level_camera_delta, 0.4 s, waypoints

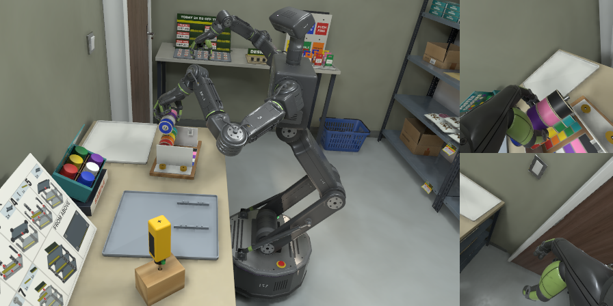R -98 529 1876, 1 100 -1, -100 1 7, 64, tips 15 7 125, 23 86 126, 7 86 125, -10 41 65, -22 39 59. L -184 626 1319, -1 100 0, 100 1 -7, 50, tips 15 -14 124, 24 -79 125, 7 -79 125, -10 -43 56, -22 -42 51. Base. Camera 1652, 5 50 86, 100 -9 0

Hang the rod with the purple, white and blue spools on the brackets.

R500500500500500500501t500500500i500500500r500500500l500500500 L575510477500497499486t502476496i499513498m500514497r500500500l501501500 B500500500
